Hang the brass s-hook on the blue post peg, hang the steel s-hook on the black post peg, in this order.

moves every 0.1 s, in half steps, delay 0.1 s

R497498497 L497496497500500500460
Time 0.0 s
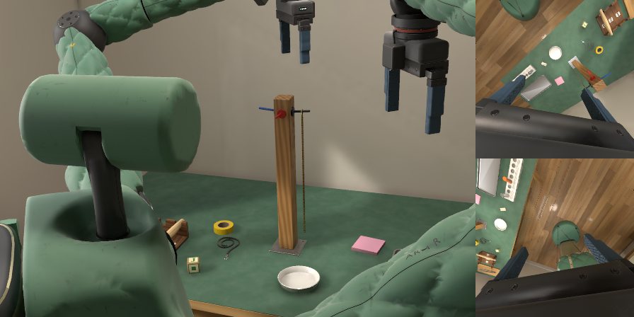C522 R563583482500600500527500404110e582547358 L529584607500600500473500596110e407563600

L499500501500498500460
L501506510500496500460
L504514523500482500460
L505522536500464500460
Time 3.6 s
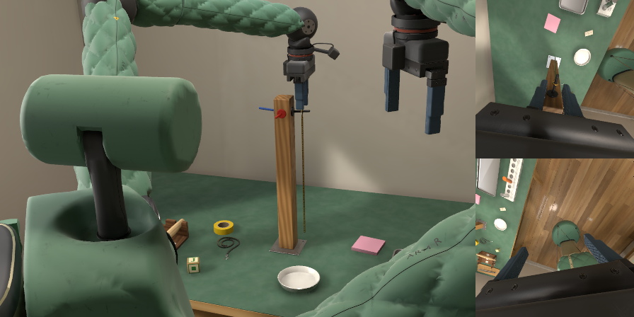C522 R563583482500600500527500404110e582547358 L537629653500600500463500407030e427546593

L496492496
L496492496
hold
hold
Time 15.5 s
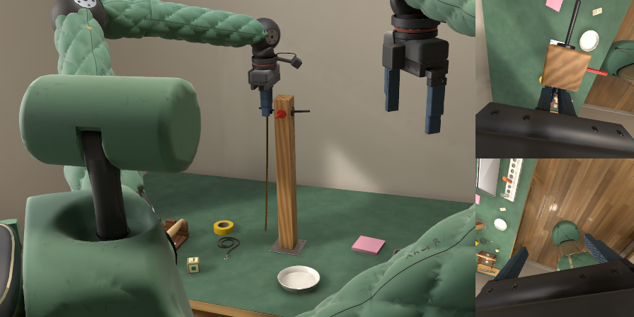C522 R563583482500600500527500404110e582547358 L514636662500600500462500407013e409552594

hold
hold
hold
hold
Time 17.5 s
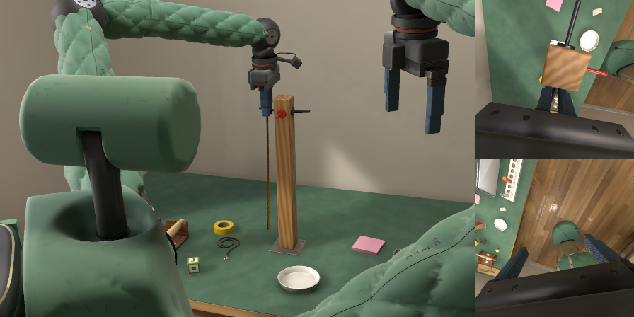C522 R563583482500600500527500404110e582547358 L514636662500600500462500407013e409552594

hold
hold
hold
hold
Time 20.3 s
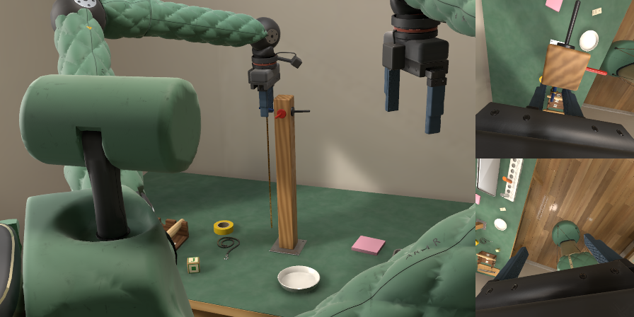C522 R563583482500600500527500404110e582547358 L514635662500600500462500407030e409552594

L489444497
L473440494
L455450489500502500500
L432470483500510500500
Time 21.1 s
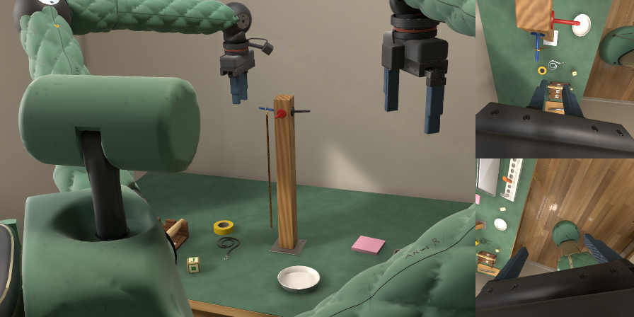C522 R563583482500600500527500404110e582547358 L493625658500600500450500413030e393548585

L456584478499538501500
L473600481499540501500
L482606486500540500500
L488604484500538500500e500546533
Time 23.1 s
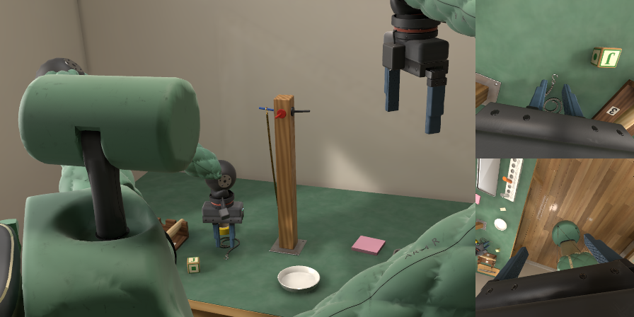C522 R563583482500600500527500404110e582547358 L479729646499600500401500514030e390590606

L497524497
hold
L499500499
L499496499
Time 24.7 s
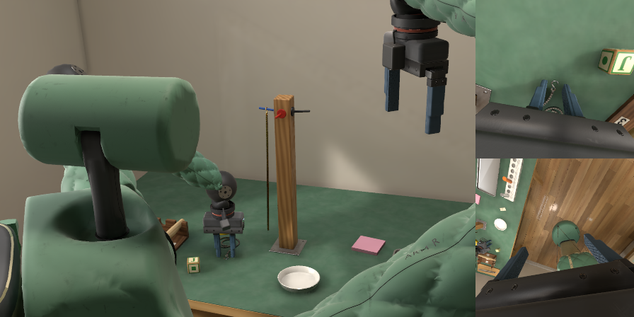C522 R563583482500600500527500404110e582547358 L479735646500600500401500514030e393595609

L499504499
hold
hold
hold
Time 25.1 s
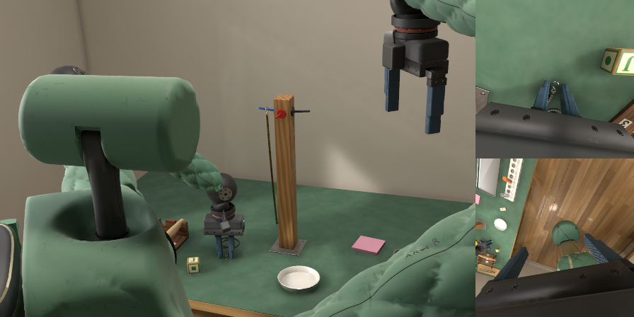C522 R563583482500600500527500404110e582547358 L479737646500600500401500514021e393596609

hold
hold
hold
hold
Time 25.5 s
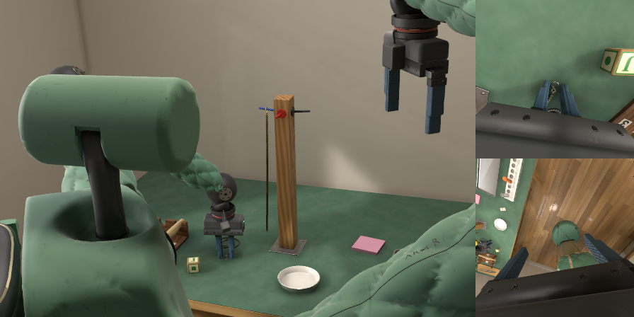C522 R563583482500600500527500404110e582547358 L479737646500600500401500514021e393596609

hold
hold
hold
L500498497501500499497
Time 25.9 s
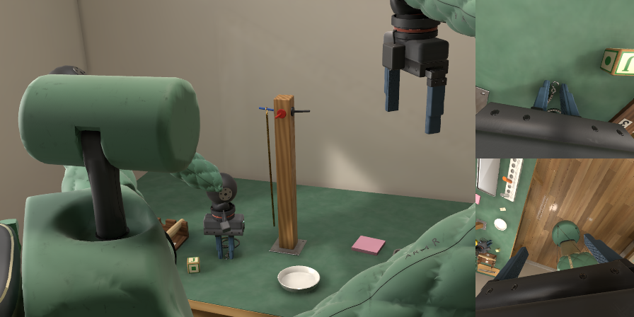C522 R563583482500600500527500404110e582547358 L479737646500600500401500514021e393596609

hold
hold
hold
L499498496500500500497
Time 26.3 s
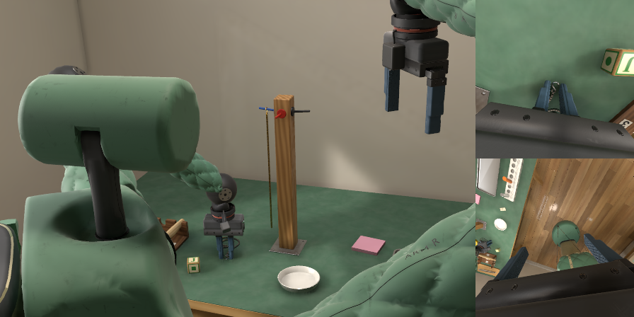C522 R563583482500600500527500404110e582547358 L479737646500600500401500514018e393595609

hold
L497498497500500500497
hold
L499498499500500500497
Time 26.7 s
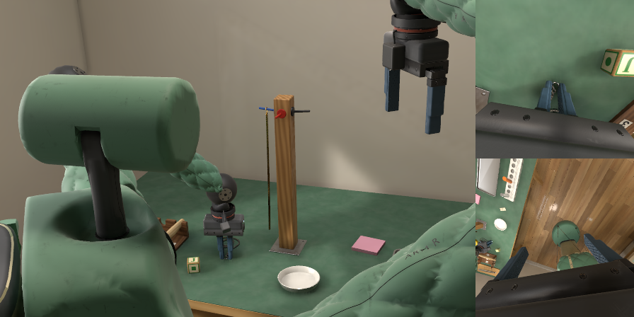C522 R563583482500600500527500404110e582547358 L479737646500600500401500514014e393595609

hold
hold
hold
hold
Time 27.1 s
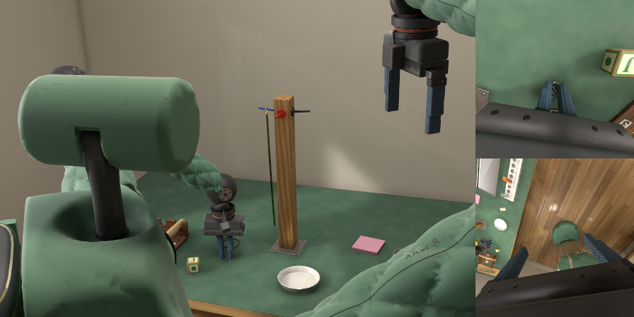C522 R563583482500600500527500404110e582547358 L479737646500600500401500514013e393596609

hold
hold
hold
hold
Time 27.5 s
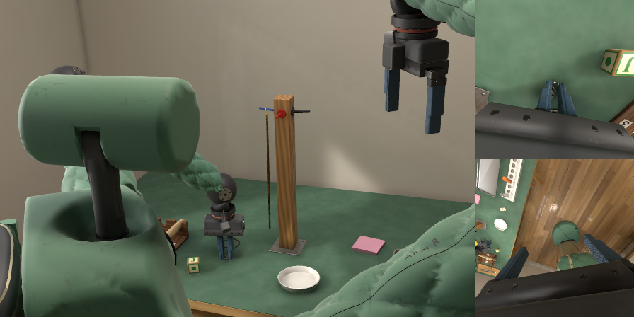C522 R563583482500600500527500404110e582547358 L479737646500600500401500514013e393596609

hold
hold
hold
hold
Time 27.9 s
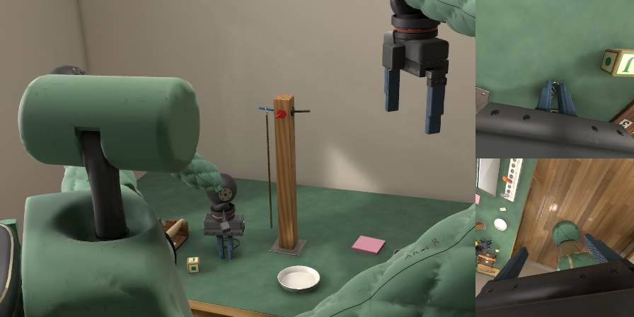C522 R563583482500600500527500404110e582547358 L479737646500600500401500514013e393596609

L499490499
L499480499
L500460497
L500442497500502500500
L501422499500508500500
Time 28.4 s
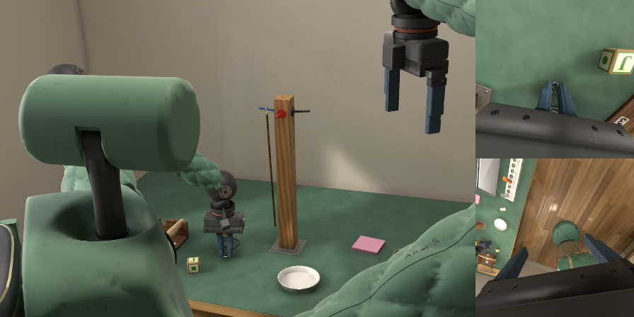C522 R563583482500600500527500404110e582547358 L479734646500600500401500514013e392593608

L504406499500514500500
L506394498500528500500
L507392496499540501500
L507396496499550501500
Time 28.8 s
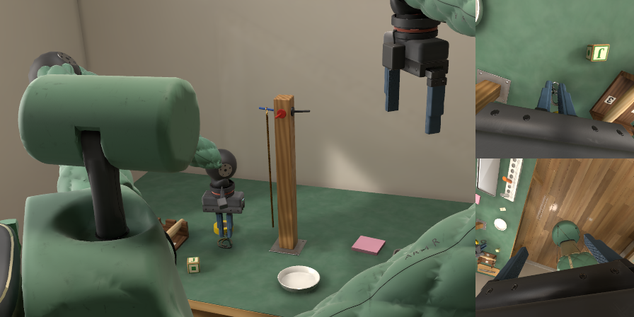C522 R563583482500600500527500404110e582547358 L480716646500600500403500525013e388585603

L507404496496554501500
L507410496494554502500
L507410496496552504500
L507406496494552505500
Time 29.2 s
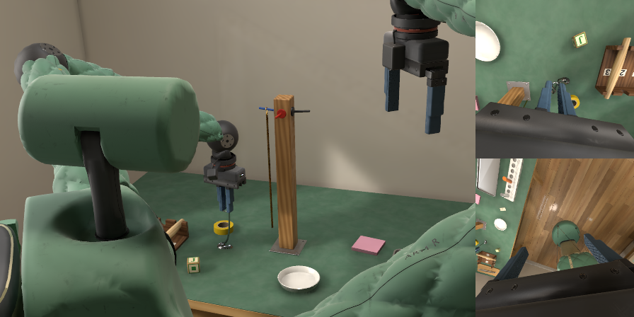C522 R563583482500600500527500404110e582547358 L482697646498600498419500558013e383579599

L507402496494552508500
L507402496492550509500
L509398495492550512500
L509396495492548515500
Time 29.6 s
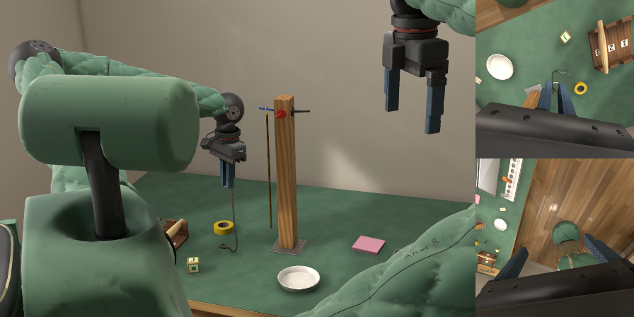C522 R563583482500600500527500404110e582547358 L484678645492600495445499584013e381577597

L507390493493550517500
L509390492495546521500
L512384489494546524500
L522390483497542527500
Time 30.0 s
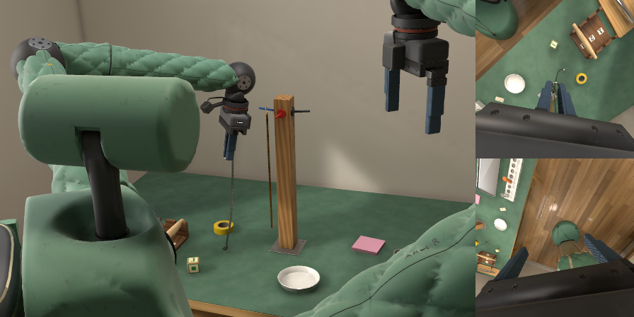C522 R563583482500600500527500404110e582547358 L486656645479598496477499597013e383576597

L531396475498538528500
L542414466500534530500
L548436460500528527500
L549462456503522524500e576524540
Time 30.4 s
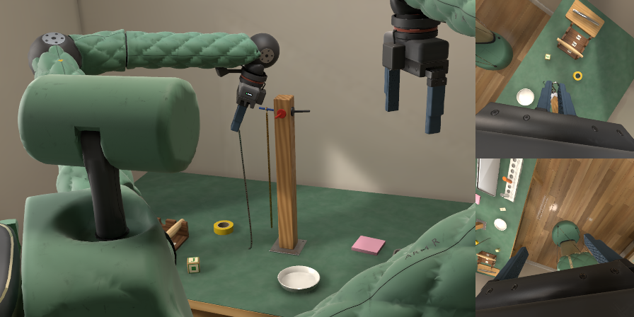C522 R563583482500600500527500404110e582547358 L492635640460592502505500600013e393574601

L546484459504516520500e575516533
L542496460503514519500e578482516
L545496463503514519500e588454502
L549496465504512520500e598442496
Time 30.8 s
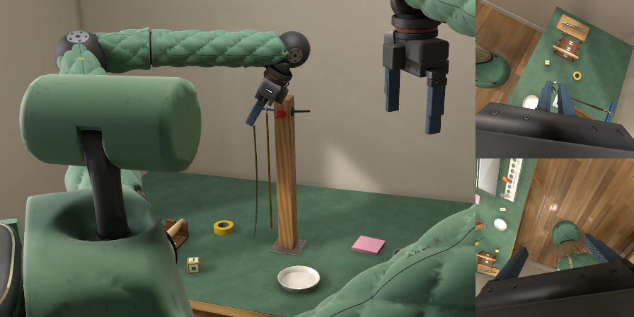C522 R563583482500600500527500404110e582547358 L502631633447584510518500598013e406574605

L550496469504512520500e609428484
L554496473506512522500e622406466
L561498478507510523500e638408460
L566498481508510525500e646434466
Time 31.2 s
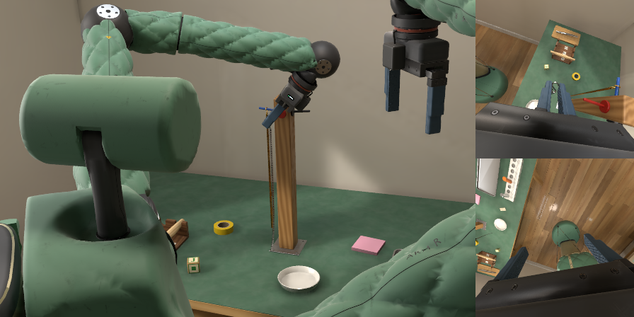C522 R563583482500600500527500404110e582547358 L513631627436575518527500596013e425558601

L570498489508510527500e649462472
L576498502511510530500e659478471
L583496512514510533500e675486465
L586496528513508536500e686492453
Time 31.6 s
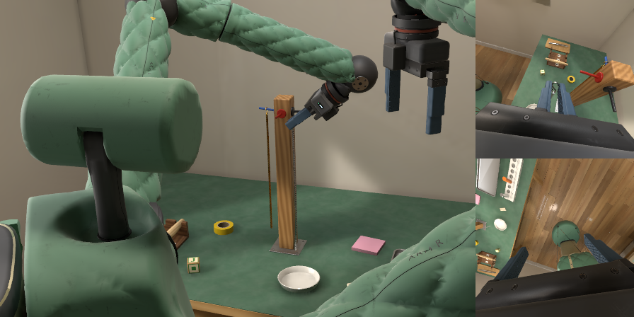C522 R563583482500600500527500404110e582547359 L528631625424559527534500594013e453547594

L581496540514504533500e685502443
L573496552512502529500e667518447
L565494558511502522500e643534459
L543494558506502513500e600542480
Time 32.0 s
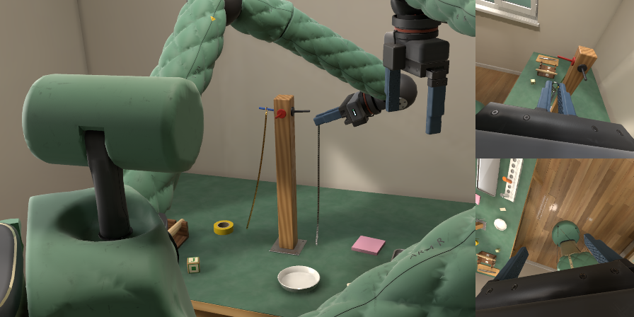C522 R563583482500600500527500404110e582547359 L546631633413537534537500593013e487545583

L524494554504502507500
L494496548
L474498540
L463496528
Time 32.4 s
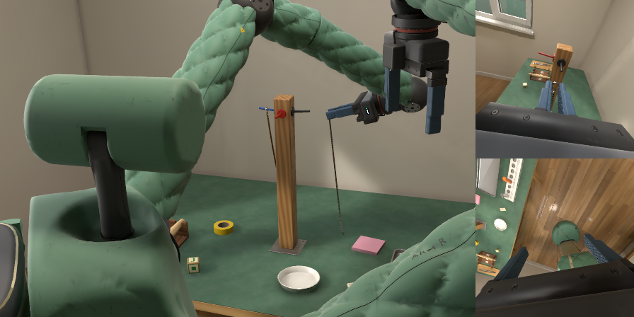C522 R563583482500600500527500404110e581547359 L552632644411529535537500593013e498550581

L465496515
L473496508
L478498506
hold
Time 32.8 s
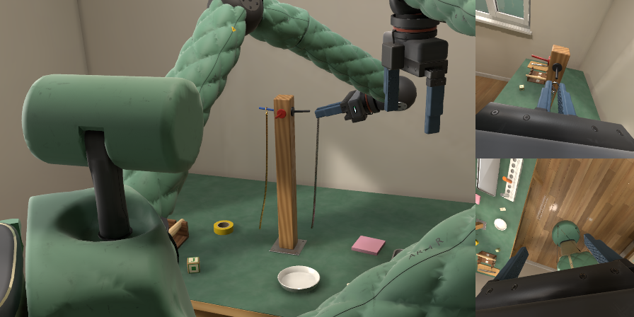C522 R563583482500600500527500404110e582547358 L546632649411529536538500593013e493550584

hold
R497498497
L497494497
hold
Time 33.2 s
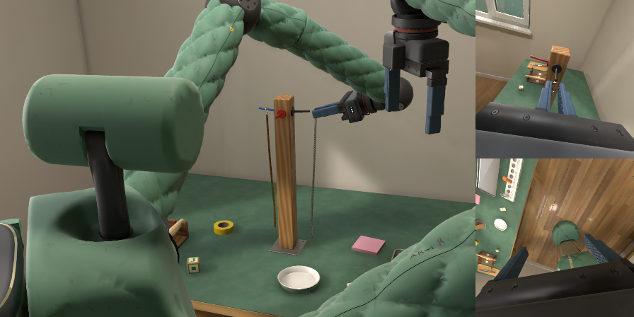C522 R563583482500600500527500404110e582547359 L544632650411529536537500593013e492550584

hold
hold
L499494496
hold
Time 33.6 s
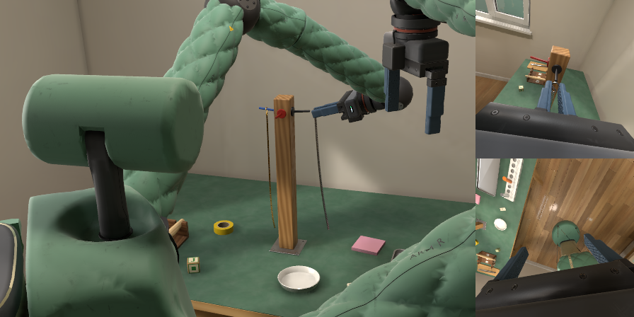C522 R563583482500600500527500404110e582547358 L544632650411529536537500593013e492550584

hold
hold
hold
hold
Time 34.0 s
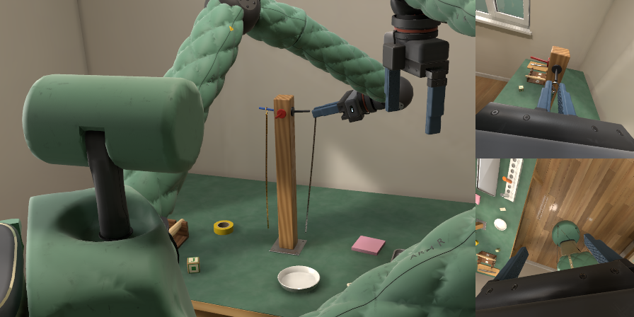C522 R563583482500600500527500404110e582547358 L544632650411529536538500593013e492550584

L497496497
hold
hold
hold
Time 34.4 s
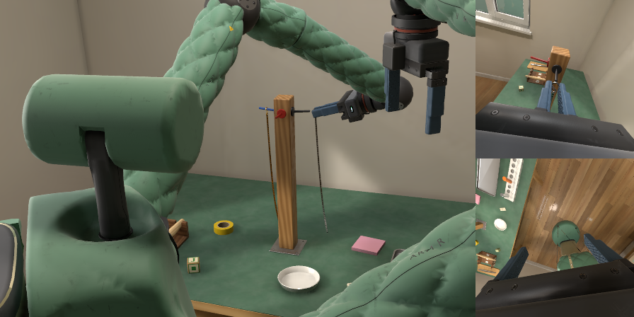C522 R563583482500600500527500404110e582547358 L544632650411529536538500593013e492550584

hold
hold
hold
hold
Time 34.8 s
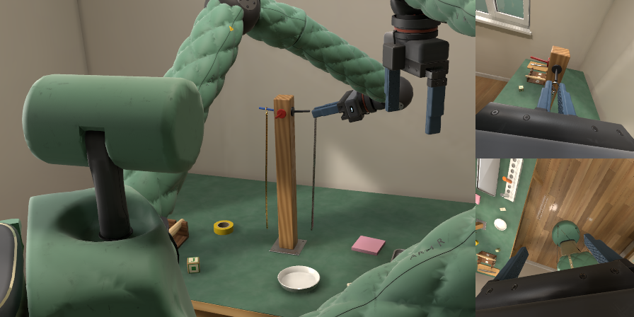C522 R563583482500600500527500404110e582547358 L544632650411529536538500593013e492550584

hold
hold
hold
hold
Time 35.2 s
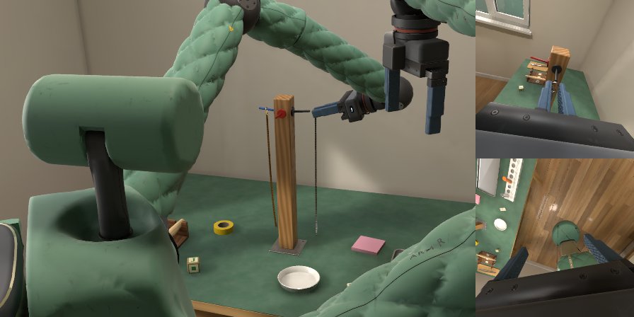C522 R563583482500600500527500404110e582547358 L544632650411529536538500593013e492550584

hold
hold
L493494498
L490494501
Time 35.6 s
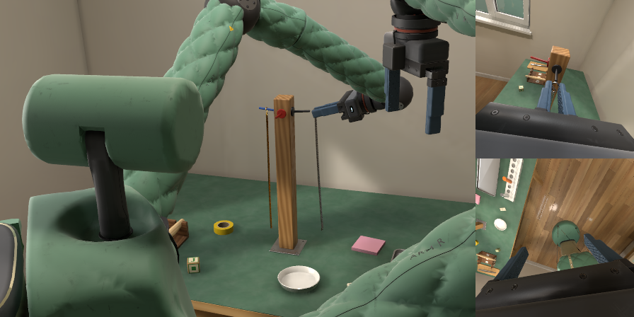C522 R563583482500600500527500404110e582547358 L544632650411529536538500593013e492550584

L489496502
L486496502
L486496502
L484496503
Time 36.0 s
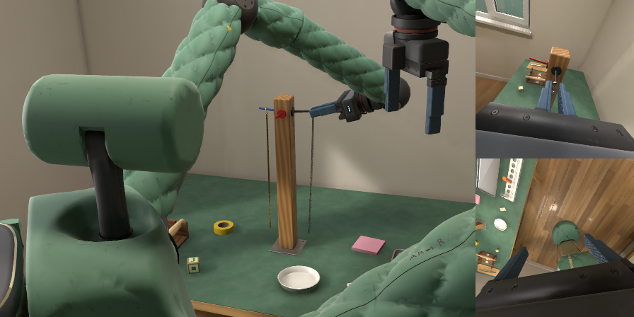C522 R563583482500600500527500404110e582547358 L543632651411529536537500593013e490550585

L480496504
L476498506
L479500503
L486500502
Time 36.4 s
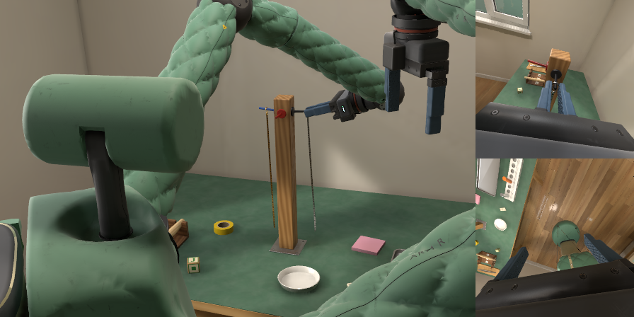C522 R563583482500600500527500404110e582547358 L539632652411529536538500593013e487549586

L492498500
hold
hold
hold
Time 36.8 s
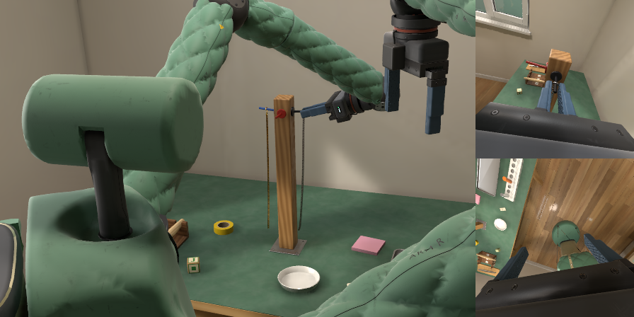C522 R563583482500600500527500404110e582547358 L537633653411529536538500593013e486549587

hold
hold
hold
hold
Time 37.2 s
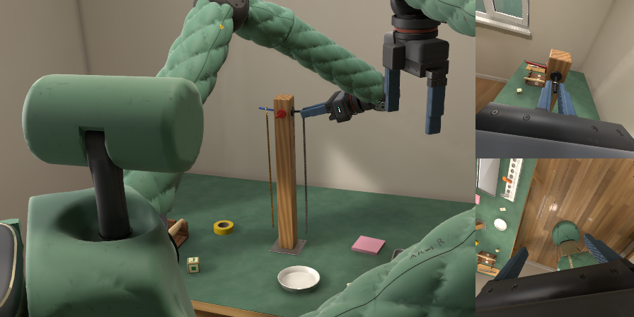C522 R563583482500600500527500404110e582547358 L537633653411529536538500593013e486549587

hold
hold
hold
hold
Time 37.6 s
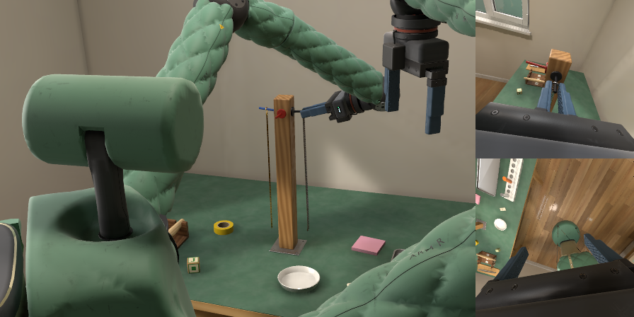C522 R563583482500600500527500404110e582547358 L537633653411529536538500593013e486549587

hold
hold
hold
hold
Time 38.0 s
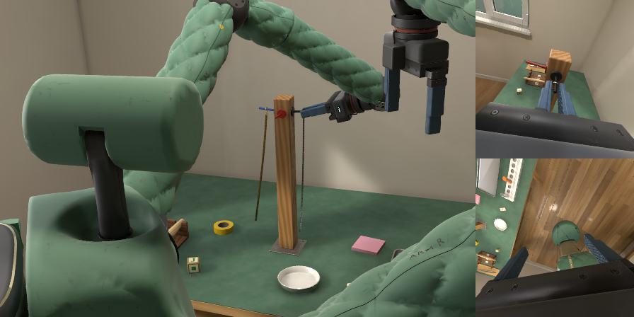C522 R563583482500600500527500404110e582547358 L537633653411529536538500593013e486549587

hold
hold
hold
hold
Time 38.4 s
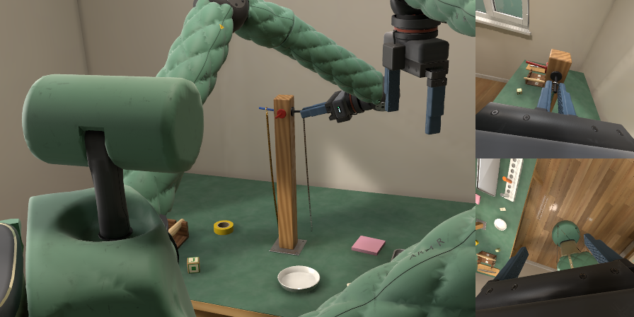C522 R563583482500600500527500404110e582547358 L537633653411529536538500593013e486549587

hold
hold
hold
hold
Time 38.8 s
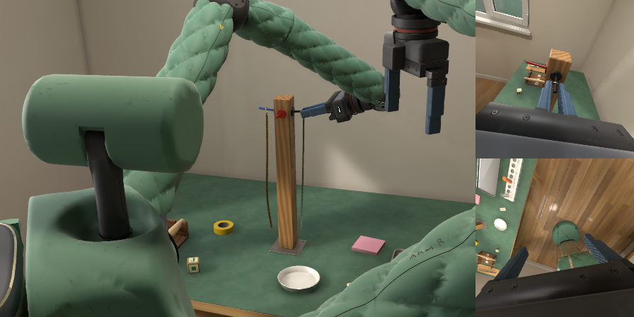C522 R563583482500600500527500404110e582547358 L537633653411529536538500593013e486549587

hold
hold
hold
hold
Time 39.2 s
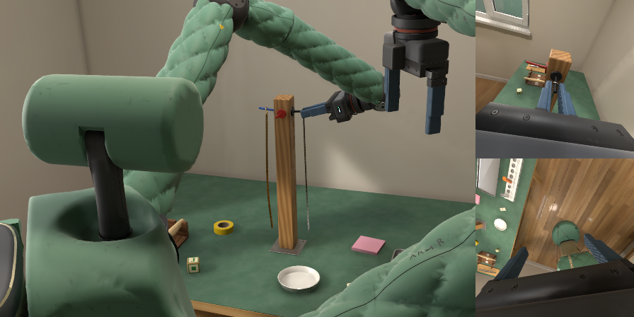C522 R563583482500600500527500404110e582547358 L537633653411529536538500593013e486549587

hold
hold
hold
hold
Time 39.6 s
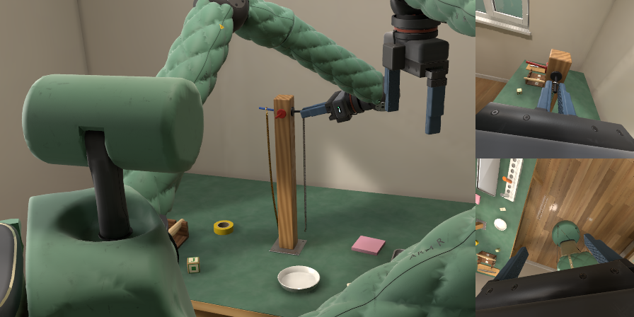C522 R563583482500600500527500404110e582547358 L537633653411529536538500593013e486549587

hold
hold
hold
hold
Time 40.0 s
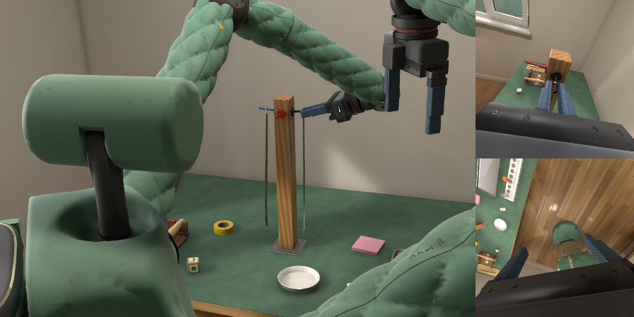C522 R563583482500600500527500404110e582547358 L537633653411529536538500593013e486549587

hold
hold
hold
hold
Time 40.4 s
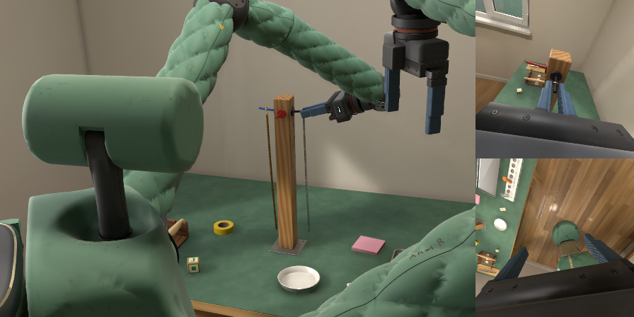C522 R563583482500600500527500404110e582547358 L537633653411529536538500593013e486549587

L499496496500500500517
hold
hold
hold
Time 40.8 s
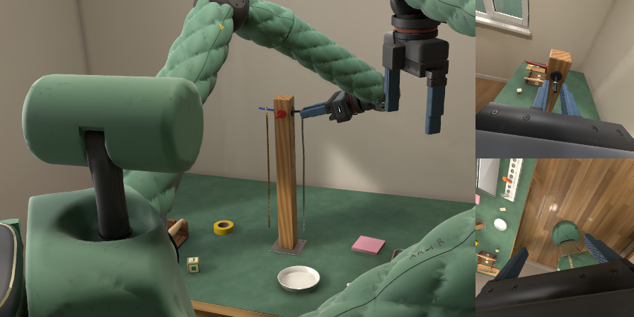C522 R563583482500600500527500404110e582547358 L537633653411529536538500593031e486549587

hold
L502494496
L507492493
L521486487
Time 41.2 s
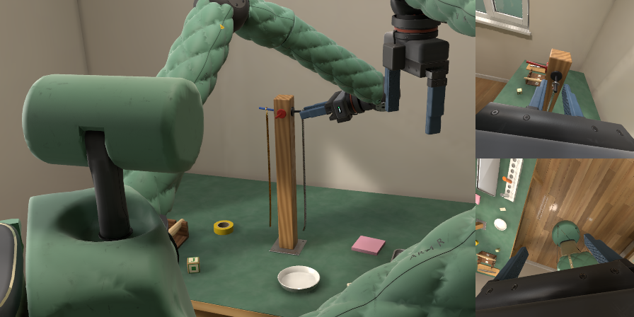C522 R563583482500600500527500404110e582547358 L537633653411529536538500593030e486549587

L534484481
L534480472
L523478463
L504476451e519490483
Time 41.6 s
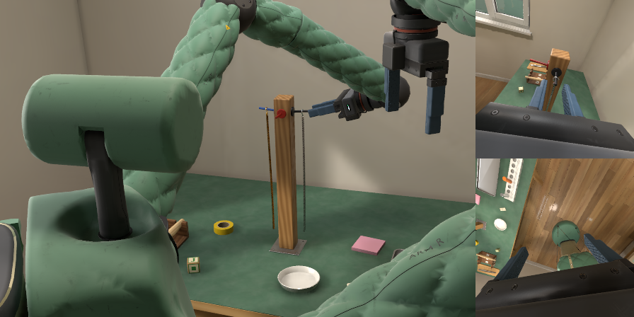C522 R563583482500600500527500404110e582547358 L543631650411529536538500593030e490549585

L485476441e508478476
L477476438e506474473
L479476441e506478476
L487482455e509488484
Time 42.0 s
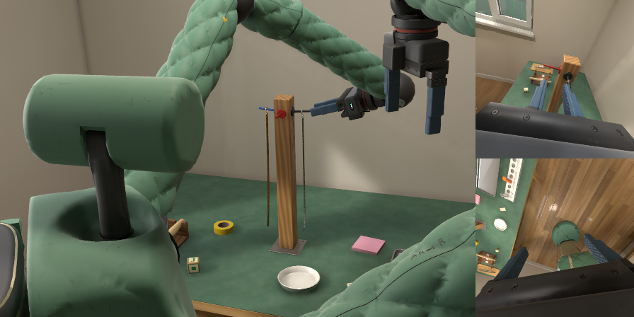C522 R563583482500600500527500404110e582547358 L542626639411529536538500593030e488542580

L490490471e512498492
L494496487500500500500
hold
L497496497
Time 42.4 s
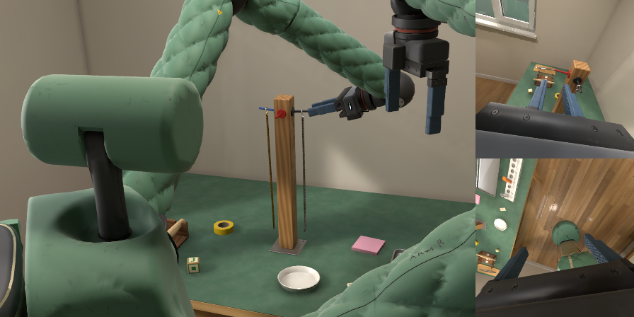C522 R563583482500600500527500404110e582547359 L540624633412529536538500593030e487539577

hold
hold
hold
hold
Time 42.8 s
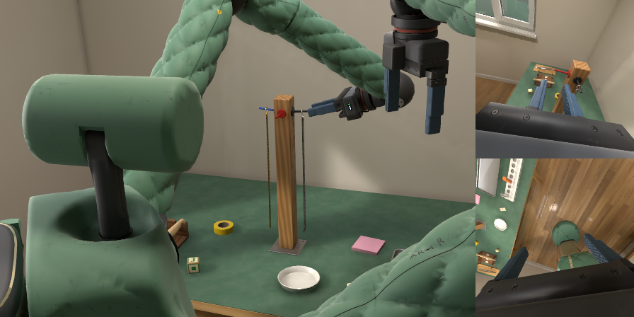C522 R563583482500600500527500404110e582547359 L540625633412529536538500592030e487539577

hold
hold
hold
hold
